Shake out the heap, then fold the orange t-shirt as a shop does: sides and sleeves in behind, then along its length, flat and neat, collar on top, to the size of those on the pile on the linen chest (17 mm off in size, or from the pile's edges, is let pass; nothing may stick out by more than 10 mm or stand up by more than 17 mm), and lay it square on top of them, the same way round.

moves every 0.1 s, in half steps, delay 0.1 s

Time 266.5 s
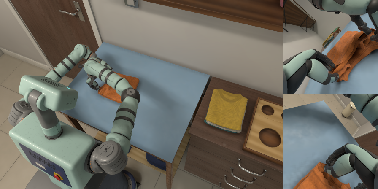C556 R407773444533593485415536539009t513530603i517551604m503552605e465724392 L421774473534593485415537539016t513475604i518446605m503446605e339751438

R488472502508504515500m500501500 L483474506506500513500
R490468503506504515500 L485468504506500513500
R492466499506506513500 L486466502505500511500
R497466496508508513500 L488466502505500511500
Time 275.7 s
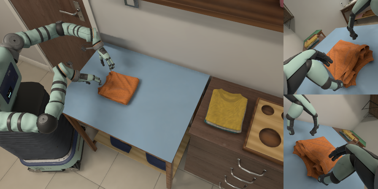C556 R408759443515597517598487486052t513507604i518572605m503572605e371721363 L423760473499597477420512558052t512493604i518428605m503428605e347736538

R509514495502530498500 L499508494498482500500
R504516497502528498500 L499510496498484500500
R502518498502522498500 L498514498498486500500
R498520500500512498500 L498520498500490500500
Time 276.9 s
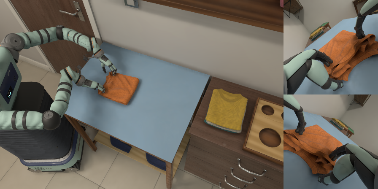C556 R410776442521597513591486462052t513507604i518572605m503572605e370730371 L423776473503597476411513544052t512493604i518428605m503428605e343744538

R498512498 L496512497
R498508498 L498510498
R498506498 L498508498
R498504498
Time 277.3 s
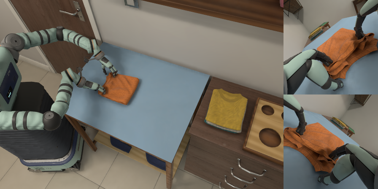C556 R410778442521597513591486462052t513507604i518572605m503572605e370731371 L423778472503597475411514544052t512493604i518428605m503428605e343746537

hold
hold
R498498498
hold
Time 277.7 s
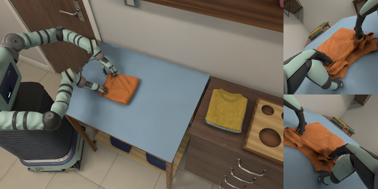C556 R410779442521597513591486462052t513507604i518572605m503572605e370732372 L423779472503597475411514544052t512493604i518428605m503428605e343746537

Rm500501500
hold
Rt500506500i500495500m500495500 Lt500494500i500505500m500505500
R501500496500498498500 L500500498498500498500
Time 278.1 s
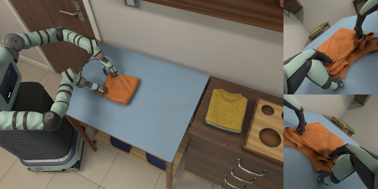C556 R410779442521597513591486462053t513507604i518572605m503572605e370732371 L423779472503597475411514544052t513493604i518428605m503428605e343746537

R503500496501498496500 L503502496497502496500t500494500i500505500
R503500496t499504500i500495500m500495500 L503502496499502496500t500495500i500505500m500505500
R503500496498500498500t499504500i500495500m500495500 L503502496499500496500i500505500m500505500
R504500497499500496500t500504500i500495500m500495500 L504502497t500496500i500505500
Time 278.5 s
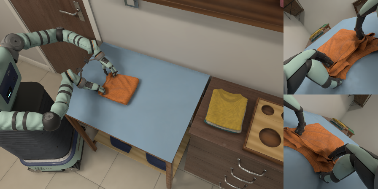C556 R411779442523596513591484462041t513513604i518566606m503567605e370732371 L424779472505596474412517545040t513487604i518435605m503433605e342747537

R504500497499500496500t500504500i500495500m500495500 L505502495499500496500t500496500i500505500m500504500
R504500497499500496500t500504500i500494500m500495500 L505502495497500496500i500506500m500504501
R504500497499500494500t500504500i500494500m500496500 L504502497497500496500t499497501i500506500m500504501
R504502497497500494500t500504500i500494500m500496500 L504502497497500494500t499496500i500506499m500504500
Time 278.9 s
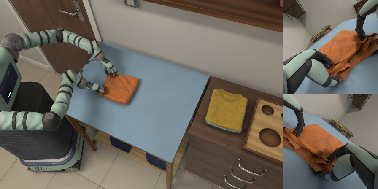C556 R412779441526596512591480463031t513517604i518560606m504561605e370732371 L425779471508596472413520544031t513484604i518441606m503438605e342748537

R504502497497500494500t499504500i500494499m500496500 L503504494497500492500t499496500i500506500m500505500
R504502497497500492500t499504500i500494499m500496500 L503504494497500492500t499495500i500505500m500505500
R504502497495500489500t499504500i500494500m500496501 L504504497495500491500i500504500m500505500
R503502496496500487500t500504500m500496500 L504504497493500489500t499496500i500506500m500505500
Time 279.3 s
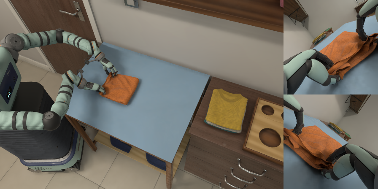C556 R414779441533594509589472464020t513522604i518552605m504556605e369733372 L427779471515594469414527543020t513479604i518448605m504444605e341750536

R503502496496500485500t500504500i500495500m500496500 L504504497494500485500t499496500i500506500m500505500
R503502496494500483500t499504500i500494500m500495500 L503504496492500483500t499496500i500506500m500505500
R504502499492500483500t499504500i500494499 L503502496492498483500t499496500i500507500m500505500
R504502499494500487500t499504500i500493499m500495500 L503502496492498487500t499496500i500507499m500506500
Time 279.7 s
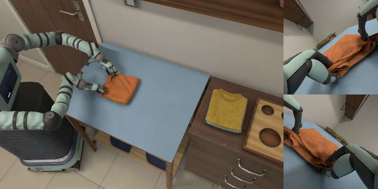C556 R415779440542590506586462465012t513525604i518548606m504552605e369734373 L427779471524591465417538542012t514475604i518452606m504448606e338753537

R503502496495500491500t500504500i500493499m500495500 L503502496495500491500t499495500i500509498m500506500
Rt500503500i500493499m500495500 Lt499499500i500508498m500506500
Rt499500500i500492498m500494500 L501504496i500504499m500507499
Ri499497499m500493499 Li499503499m500508498
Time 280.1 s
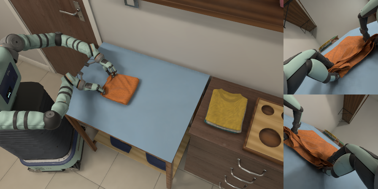C556 R415778440547588503583456466007t514526605i519545606m504548606e369735374 L428778470529588462420544540008t514475605i519455606m503453607e336756536

Ri499498499m500493499 Lt499496499i499504498m500504498
Rt499504499i499495498m500497498 Lt501483495i498513495m501507496
Rt501517495i499486495m500493496 Lt502470487i497522489m501512493
Rt503530487i497478489m501489493 Lt504462480i497527485m501515491
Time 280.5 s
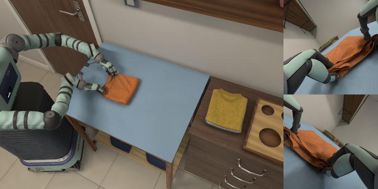C556 R415778440547588503583456466006t513525605i518543606m503546606e369735374 L428778470529588462420544540006t514474605i518456606m503454606e336756536

Rt504538480i495474485m501486492
Ri493476486
Rt505538480i495475485 Li496527484
Rm501487493 Lt504464480m501514492
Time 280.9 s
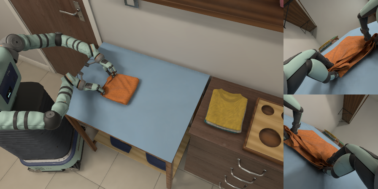C556 R415779440547588503583456466003t512527605i518542605m503544605e369735374 L428778470529588462420544540003t514472604i518457606m504456605e336756536

Ri495474484m501486493
Rt505538479
hold
Lm502514493
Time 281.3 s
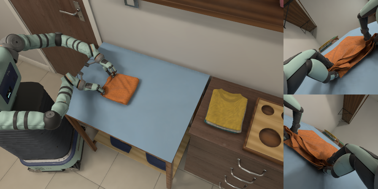C556 R415778440547588503583456466003t512527605i519542605m503544605e369735374 L428778470529588462420544540003t514472604i518457606m502456605e336756536

Rm501486492
hold
Lt504463480m501514492
Ri495473484 Li495528484
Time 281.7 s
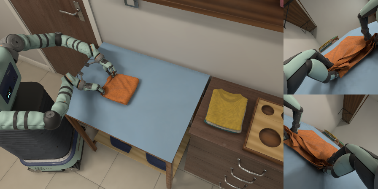C556 R415778440547588503583456466003t512527605i519542605m503544605e369735374 L428778470529588462420544540003t514472604i519457606m504456606e336756536

hold
Lm501515492
hold
Lt504462479
